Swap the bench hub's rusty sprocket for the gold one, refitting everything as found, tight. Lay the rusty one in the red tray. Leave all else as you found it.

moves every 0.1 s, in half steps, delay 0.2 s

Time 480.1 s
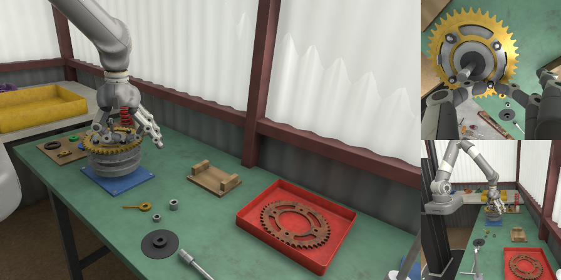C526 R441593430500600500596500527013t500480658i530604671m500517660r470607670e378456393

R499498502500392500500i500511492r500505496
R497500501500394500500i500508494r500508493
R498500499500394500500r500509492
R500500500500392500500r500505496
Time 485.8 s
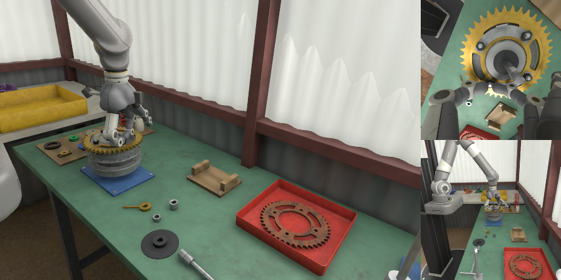C526 R441593430500600500529500596007t500483658i530622659m500513660r470621660e389452385

R501502498500608500500t500506497i500493505m500491495r500492506
R501502498500608500500i500495504r500493505e457522530
R501502498500608500500t500507496i500494504m500490494r500494504
R501500498500600500500
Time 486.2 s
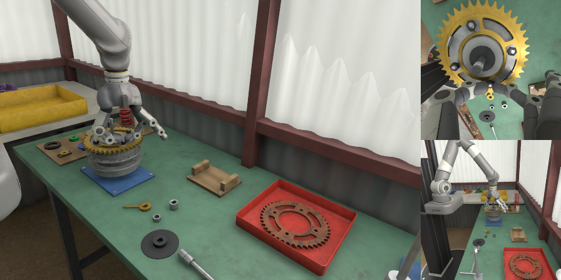C526 R441593429500600500591500542006t500483658i530613666m500513660r470613666e382454390

R500500500500560500500i500497502m500488494r500496502
R500500500499520497500t500508495i500496502m500488493r500495502
Ri500495503m500487493r500495503
R502500501500498500500t500509495m500486492r500495503
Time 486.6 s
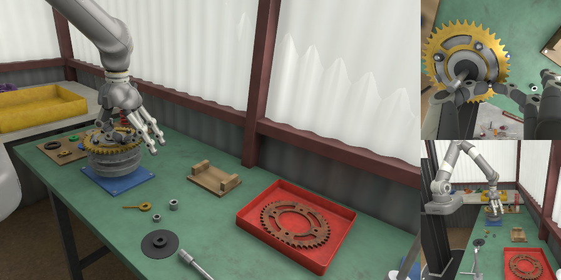C526 R441593429500600500597500476006t500483658i530608670m500513660r470607670e374459396

Ri500495503r500495503
Rt500510494i500495502m500485491r500495503
Rt500507496i500497501m500489494r500497501
Rt500502499i500501499m500496498r500501499
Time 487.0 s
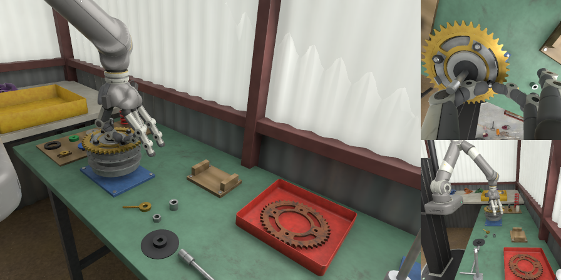C526 R441593429500600500597500474006t500483658i530603672m500513660r470601673e373459396

R500500500500498500500t500499500i500504498m500501500r500503498
Rt500498500m500502500
R500502500500492500500t500496500m500504500
R500502500500458500500t500497500i500505498m500504500r500505497e516492492
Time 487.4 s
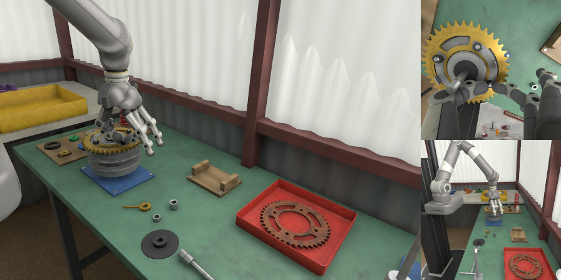C526 R441593429500600500597500475006t500483659i530601673m500513660r470599674e373459396

R500500500500422500500t500499500i500513492r500513493
R502498501500406500500i500515489r500515491
R500498500500406500500r500515490
R499500502500406500500i500510492r500512491
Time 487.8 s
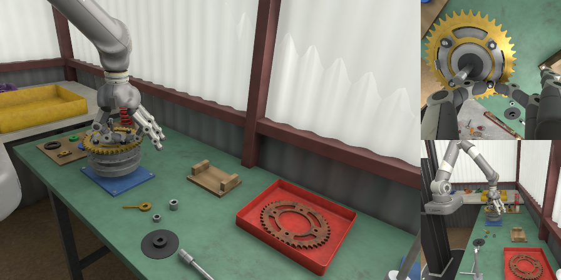C526 R441593429500600500599500516013t500480658i530611668m500517660r470609669e377457394

R499500502500412500500i500507494r500509493e527490483
R499500502500446500500i500505496
Rr500502498
R500500500
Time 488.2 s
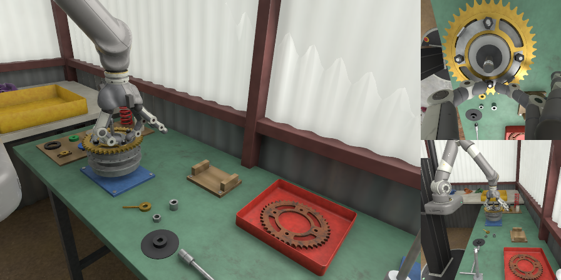C526 R441593430500600500567499574013t500480658i530623658m500517660r470623659e385453388

Rt500501499
Rt500505499m500496500r500501499
Rm500495500
Rt500505500m500495500
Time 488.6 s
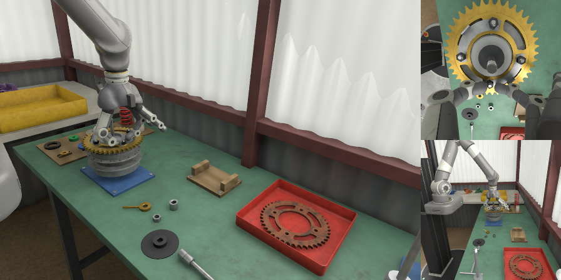C526 R441593430500600500565499576013t500481658i530624657m500517660r470624657e386453388

Rt500499500m500495500
R502500501500508500500t500501499m500497498r500499501
R500500500500542500500t500505497i500494505m500492495r500494505
R501502498500578500500i500493506r500493506
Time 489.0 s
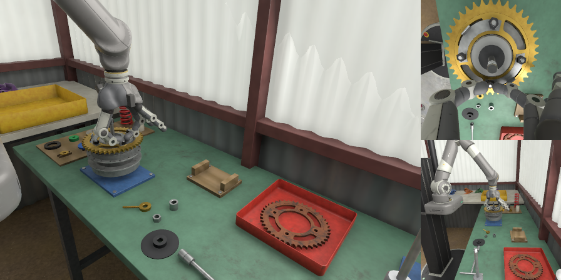C526 R441593430500600500566499575007t500482659i530624657m500513661r470625657e386453387

R501502498500592500500t500507496i500492506m500492495r500492506
R501500498500596500500i500492506m500491495r500492506e460520529
R501500498500596500500i500492506m500489495r500492506
R501500498500588500500t500508495i500492505m500488494r500492505
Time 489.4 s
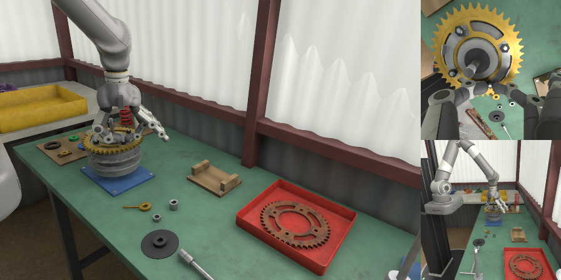C526 R441593430500600500594500535007t500482658i530618662m500513660r470618662e381455391

R501502498500554500500t500509495i500492505m500487493r500492505
R500502500500518500500i500492505r500492505
Ri500493504m500486492r500492505
Rt500510494i500492504r500493504
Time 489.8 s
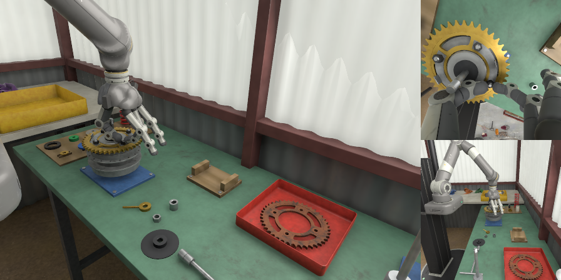C526 R441593429500600500597500476008t500482659i530608669m500513661r470608669e373459396

Rt500508496i500496502m500489494r500496502
Rt500503499i500502499m500496498r500502499
Rt500499500i500505498m500501500r500505497
Rt500497500m500502500
Rt500496500i500502499m500504500
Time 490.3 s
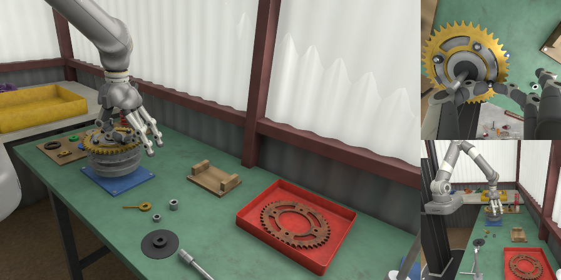C526 R441593429500600500597500474008t500482659i530601673m500513661r470600674e373459396

Rt500495500m500505500
Ri500510494m500506500r500510494
Ri500515490m500504500r500514491
Rt500500499i500513490r500514490
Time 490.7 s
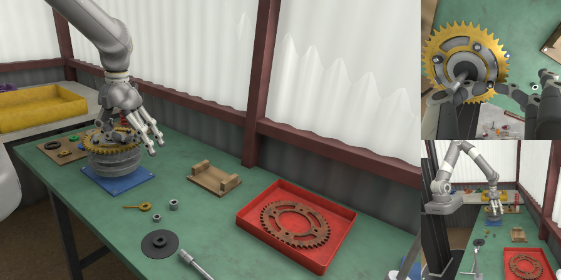C526 R441593429500600500597500474014t500479659i530605672m500517661r470605671e373459397

R501496498t500498499m500503499r500510492
R501476498t500492500i500505496m500508500r500507494
R502456494500498500500i500505496m500507500
R516456472500490500500t500494500i500504496
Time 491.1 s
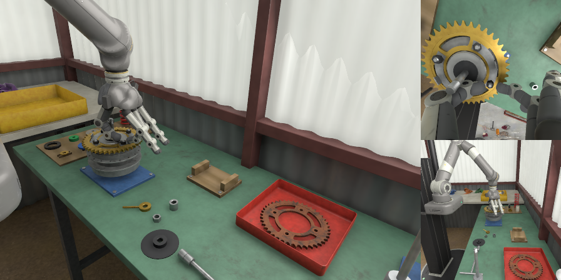C526 R441593429500600500597500475020t500477658i530616664m500521660r470620661e373459396

R533470446500482500500i500505496e524474458
R546496426500480500500i500505495r500501499
R549520418498482499500
R550532415498484499500i500502498
